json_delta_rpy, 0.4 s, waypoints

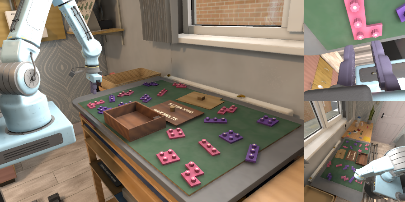R 365 170 78, -15 1 -99, -4 -100 0, 22. Base. Camera 17 -918 431, 49 79 -37, 83 -55 -8

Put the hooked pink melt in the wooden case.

{"arm": {"position": {"x": -32.5, "y": -21.6, "z": -30.2}, "rotation": {"roll": 0.0, "pitch": -0.1, "yaw": -1.4}}, "base": {"forward": 0.0, "left": -0.2, "turn_left": 0.0}}
